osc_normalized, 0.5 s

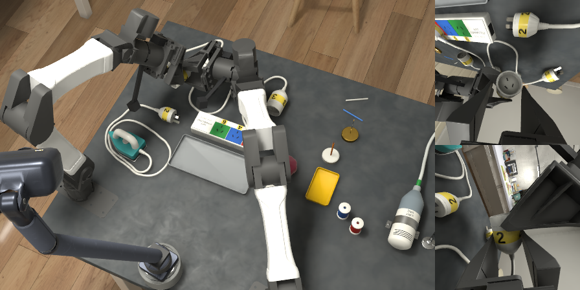R 431 232 119, -13 98 -14, 3 15 99, 45. L 404 234 129, 61 -26 -75, 18 97 -19, 59. Camera -251 -406 1346, 39 31 -87, 54 -84 -5

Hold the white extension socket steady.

[0.000, 0.000, 0.000, 0.000, 0.000, 0.000, 0.07, -0.176, 0.094, 0.091, -0.084, 0.120, 0.161, -0.57]
